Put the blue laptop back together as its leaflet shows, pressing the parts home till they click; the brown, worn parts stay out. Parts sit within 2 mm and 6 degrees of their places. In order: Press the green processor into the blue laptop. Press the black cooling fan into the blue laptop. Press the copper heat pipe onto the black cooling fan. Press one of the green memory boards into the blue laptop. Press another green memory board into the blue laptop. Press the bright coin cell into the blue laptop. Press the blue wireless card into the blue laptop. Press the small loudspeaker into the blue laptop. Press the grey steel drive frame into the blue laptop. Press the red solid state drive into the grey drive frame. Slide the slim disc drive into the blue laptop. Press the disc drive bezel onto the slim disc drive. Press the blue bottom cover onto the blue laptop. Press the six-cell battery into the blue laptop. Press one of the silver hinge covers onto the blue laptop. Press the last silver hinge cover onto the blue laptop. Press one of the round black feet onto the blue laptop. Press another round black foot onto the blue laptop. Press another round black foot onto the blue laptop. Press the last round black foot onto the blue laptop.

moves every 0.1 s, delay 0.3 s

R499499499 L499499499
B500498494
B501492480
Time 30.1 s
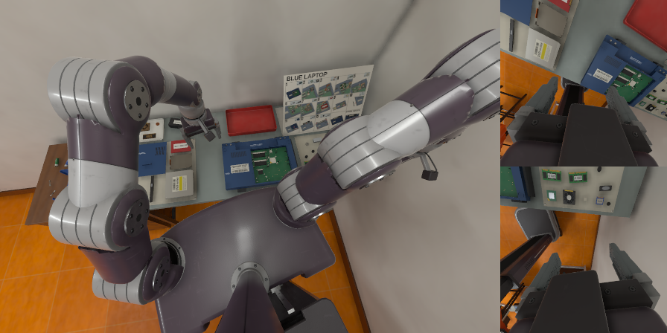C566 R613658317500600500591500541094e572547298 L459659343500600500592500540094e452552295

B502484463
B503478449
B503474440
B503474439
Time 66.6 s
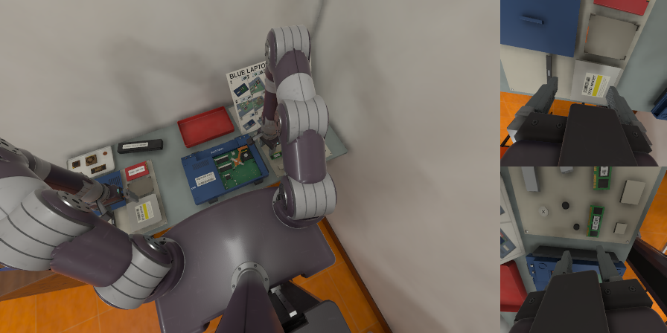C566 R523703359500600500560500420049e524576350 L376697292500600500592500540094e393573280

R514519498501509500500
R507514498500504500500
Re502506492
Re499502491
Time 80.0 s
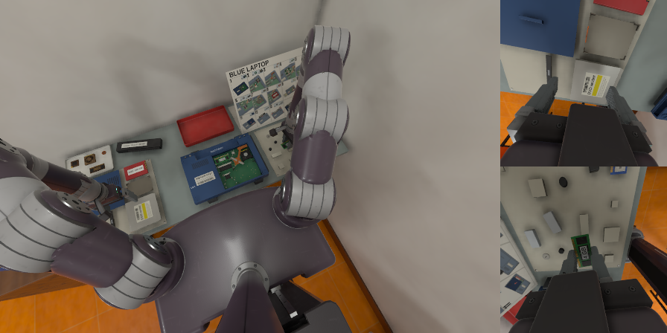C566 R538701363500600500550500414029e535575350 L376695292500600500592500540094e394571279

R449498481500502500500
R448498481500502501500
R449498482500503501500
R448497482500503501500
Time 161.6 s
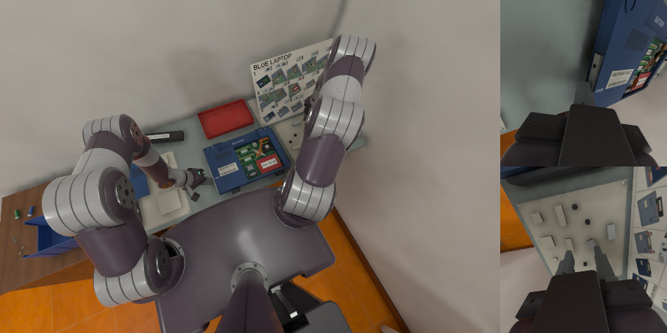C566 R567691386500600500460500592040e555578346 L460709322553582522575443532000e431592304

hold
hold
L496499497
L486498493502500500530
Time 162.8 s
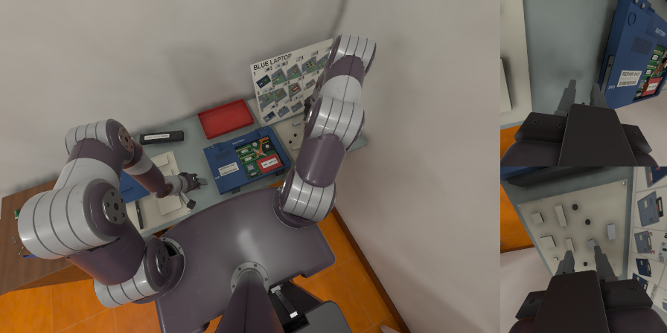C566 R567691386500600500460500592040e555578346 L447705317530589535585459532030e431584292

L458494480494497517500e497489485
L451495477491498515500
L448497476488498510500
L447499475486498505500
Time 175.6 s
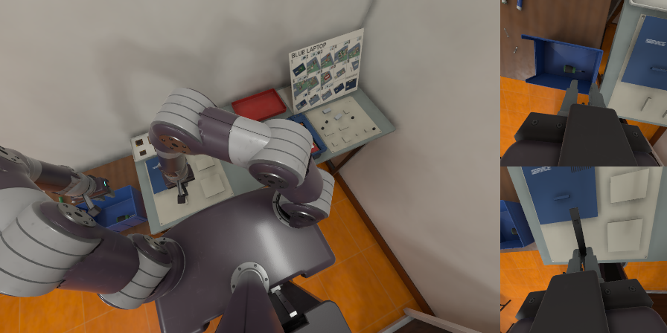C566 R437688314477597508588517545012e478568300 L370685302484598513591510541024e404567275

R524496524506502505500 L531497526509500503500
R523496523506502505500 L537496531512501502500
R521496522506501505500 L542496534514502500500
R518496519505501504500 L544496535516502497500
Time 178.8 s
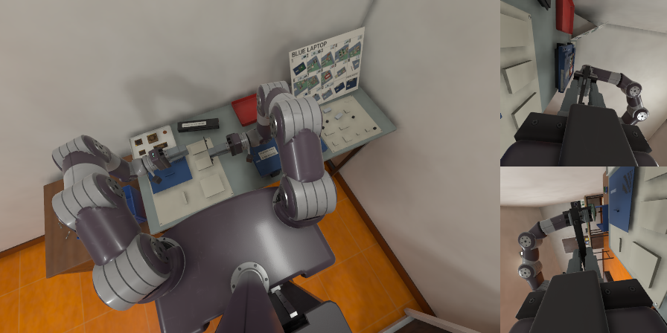C566 R458681339408503462501600504012e516612346 L438680346590503544504400499024e399613302

hold
R501499499500500500500
hold
hold
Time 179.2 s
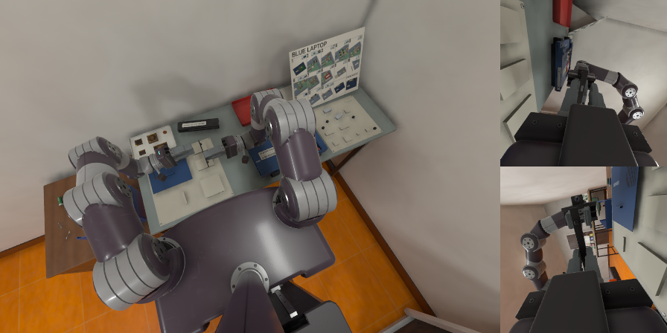C566 R454682338409500459500600500012e514616344 L441681347591501540500400500024e402617304

hold
hold
R500499498
L500499499
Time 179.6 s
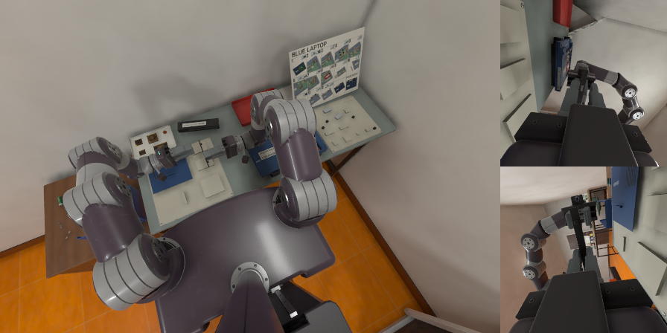C566 R454682338409500459500600500012e514616344 L441681347591501541500400500024e402617304

R500499499
hold
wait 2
B500494500
B499482500
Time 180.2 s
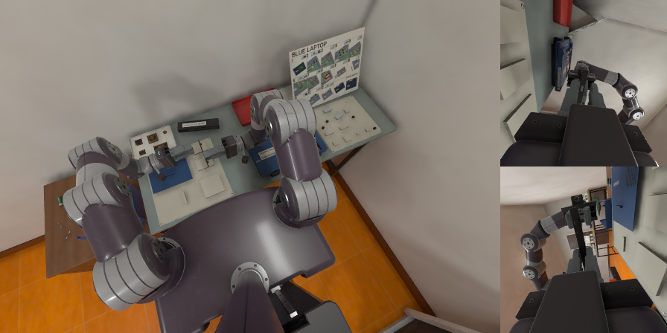C566 R454682338409500459500600500012e514616344 L441681348591501541500400500024e402617304

B499468501
L506499501 B499456501
L505499501500500500500 B498447501
B498442501
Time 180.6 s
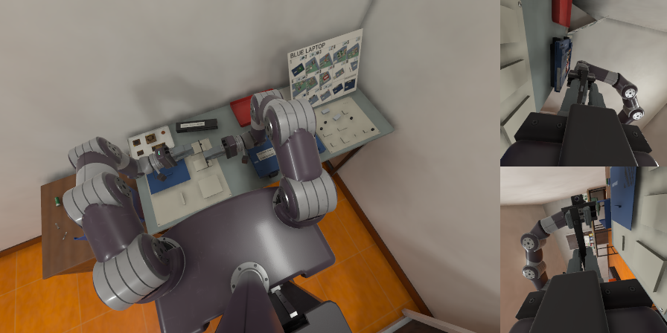C566 R456682338409501459501600500012e517616345 L443682348591500541500400500024e405617305

B498441501
B498444501
B498451501
B499461500
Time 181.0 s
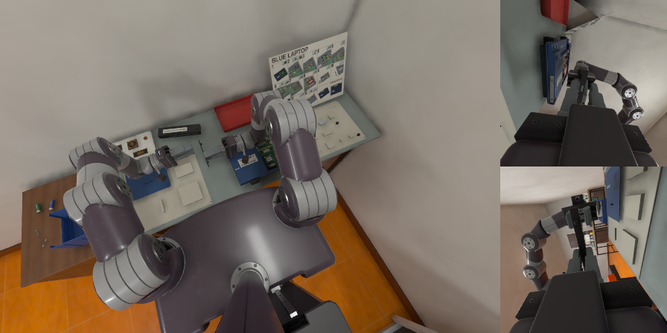C566 R454682338409500459500600500012e513616344 L441681347591500541500400500024e401617304

B499474500
B500488500
hold
hold
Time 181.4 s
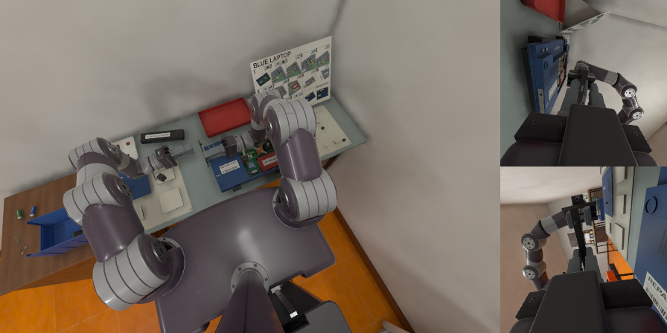C566 R453682337409500459500600500012e512616343 L440681347591500541500400500024e399618303

hold
hold
hold
hold
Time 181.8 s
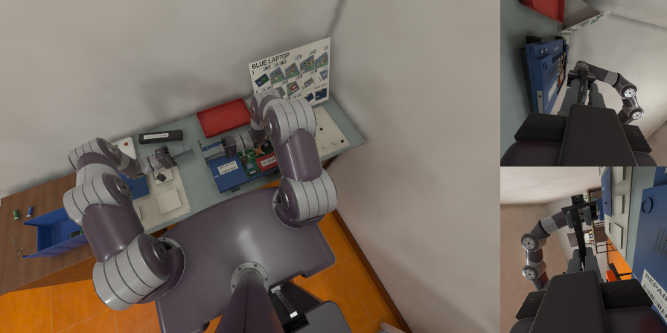C566 R455682338409500459500600500012e515616344 L441682348591500541500400500024e403617304

hold
hold
hold
hold
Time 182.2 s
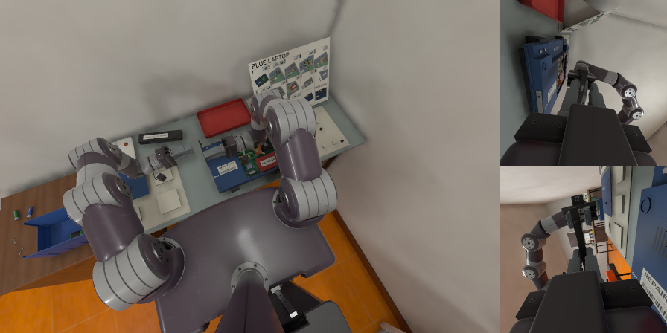C566 R454682338409500459500600500012e514616344 L441681347591500541500400500024e402617304

hold
hold
hold
hold
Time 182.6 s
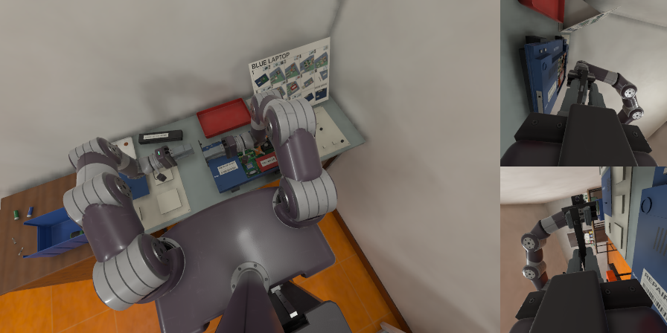C566 R454682338409500459500600500012e514616344 L441681347591500541500400500024e402617304

hold
L508499501
L514499504
L515499505
L513499504
L511499503
L508499502
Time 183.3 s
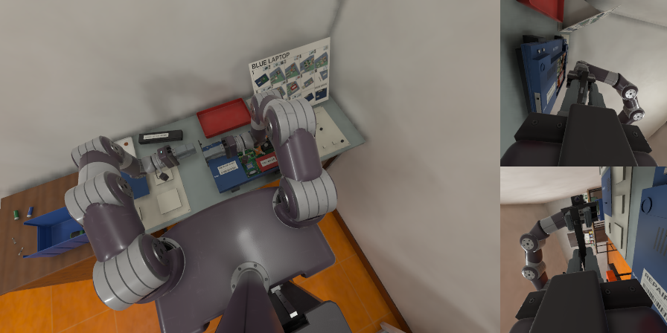C566 R454682338409500459500600500012e514616344 L445681349591500541500400500024e405617306

hold
L501499499
L501499499500500500485
hold
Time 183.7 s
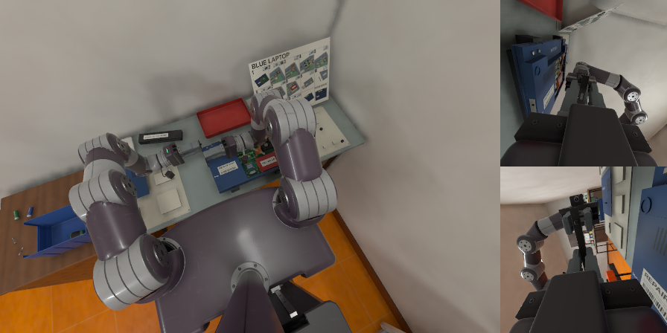C566 R454682338409500459500600500012e514616344 L449681350591500541500400500024e407617307

hold
L500499499
hold
hold
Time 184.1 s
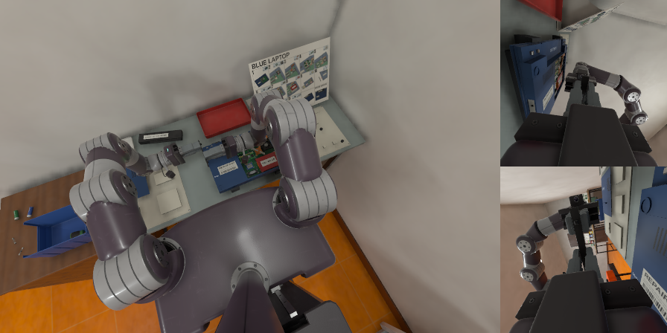C566 R454682338409500459500600500012e514616344 L449681351591500541500400500012e407617307

R501499499500500500512
hold
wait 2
R502499500
R507499502
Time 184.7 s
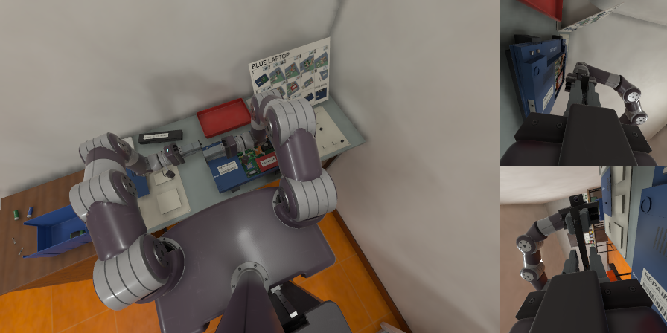C566 R454682338409500459500600500024e514616344 L449681351591500541500400500012e407617307

R510499503
R511499504
R512499504502502501500 L502500491500500501500
R514498505506506502500 L504501477499500503500
R516497506510509501500 L506504465498500505500
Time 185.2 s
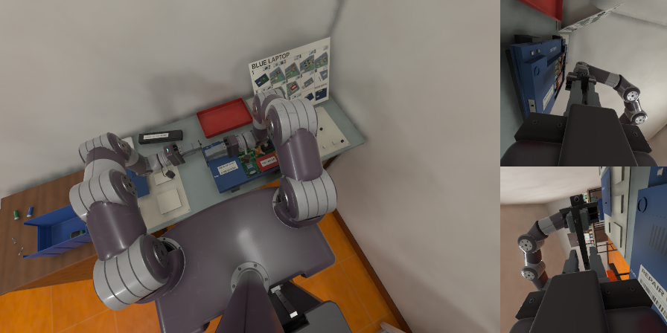C566 R457682339409500459500600500024e517616345 L449681350591500541500400500012e407617307

R518496506512510497500 L508509456498501506500
R518497507513509493500 L507520461498501505500
R517498507513508490500 L504536477
R515499507512508488500 L502543490499501501500
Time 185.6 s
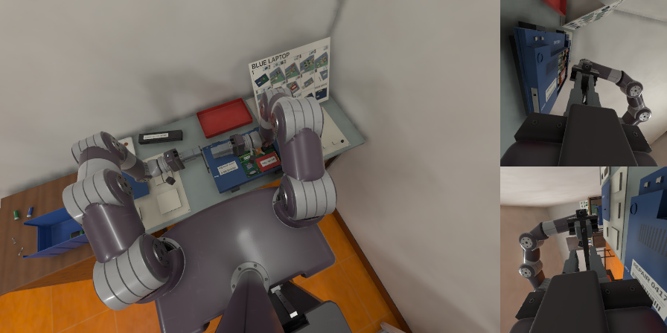C566 R464682342405503469500599510024e524611344 L451683340591506541505400502012e404612304

R513499506512508488500 L501537497
R513499506512508487500 L501529499
R514499505512507487500 L501522499
R513499505511507486500 L501514498
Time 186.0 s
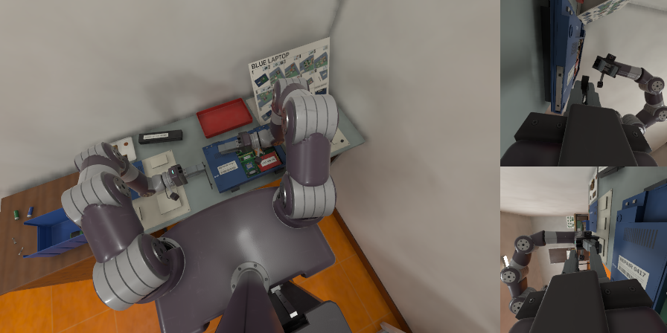C566 R471681346404522484517595528024e529599342 L452698331591509540508400504012e403627302

R512500506511507486500 L500506499
R512500506511506486500
R513499506510506486500
R513499505510507485500
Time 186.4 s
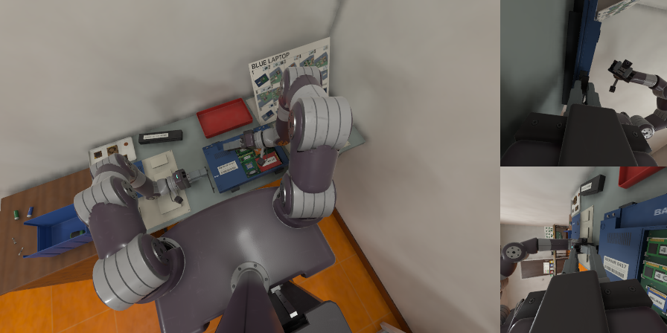C566 R476681349409542501539583541024e531587337 L452706331591509540508400504012e404634300

R513500505510507485500
R513500505510506484500
R514499506509506484500e492482477
R515500507509506484500e493484477
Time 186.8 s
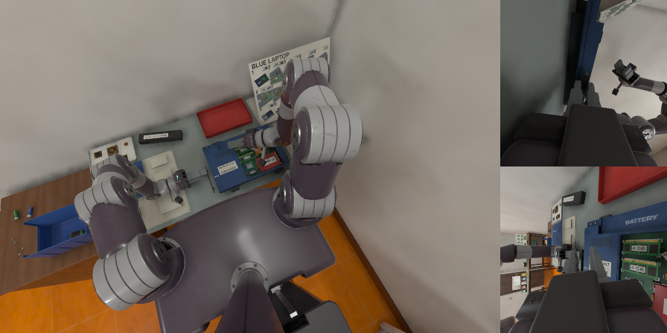C566 R482681352421559518559565548024e529578329 L452707331591509540509400504012e404633300

R517500507508506484500e493487479
R520500508507506483500e494488480
R521500509506506482500e493489484
R524500510505506482500e494490490
